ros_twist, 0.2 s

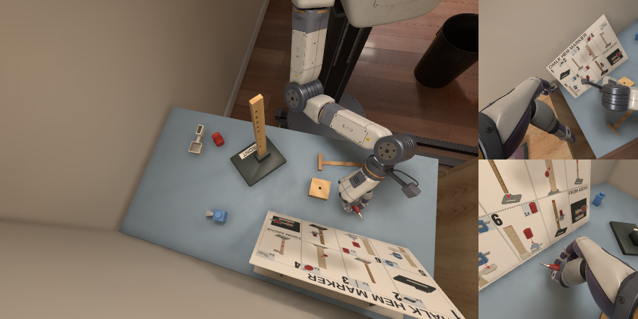R 595 -171 814, 38 20 -90, 14 -98 -16, 4, tips 15 33 124, 16 60 125, 6 44 64, -10 41 57, -22 40 52. L 550 1 1140, 0 0 -100, -88 48 0, 96, tips 15 12 123, 21 -106 124, 4 -106 125, -13 -107 122, -28 -104 102. Base. Camera 677 -435 1576, -36 -8 -93, 12 98 -13

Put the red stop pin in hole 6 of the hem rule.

right_twist: {linear: {x: -0.222, y: -0.069, z: 0.066}, angular: {x: 0.50, y: -0.04, z: 0.04}}
right_gripper: {position: 0.000}
right_thumb: {thumb_x: 0.004, thumb_y: 0.029, thumb_z: -0.015}
right_index: {index_x: 0.005, index_y: -0.029, index_z: -0.013}
right_middle: {middle_x: 0.000, middle_y: 0.005, middle_z: -0.008}
right_ring: {ring_x: 0.000, ring_y: 0.004, ring_z: -0.005}
right_little: {little_x: -0.002, little_y: 0.005, little_z: -0.004}
left_twist: {linear: {x: 0.000, y: 0.000, z: 0.000}, angular: {x: 0.00, y: 0.00, z: 0.00}}
left_gripper: {position: 0.096}
left_thumb: {thumb_x: 0.000, thumb_y: 0.000, thumb_z: 0.000}
left_index: {index_x: 0.000, index_y: 0.000, index_z: 0.000}
left_middle: {middle_x: 0.000, middle_y: 0.000, middle_z: 0.000}
left_ring: {ring_x: 0.000, ring_y: 0.000, ring_z: 0.000}
left_little: {little_x: 0.000, little_y: 0.000, little_z: 0.000}
cmd_vel: {linear: {x: 0.000, y: 0.000}, angular: {z: 0.00}}
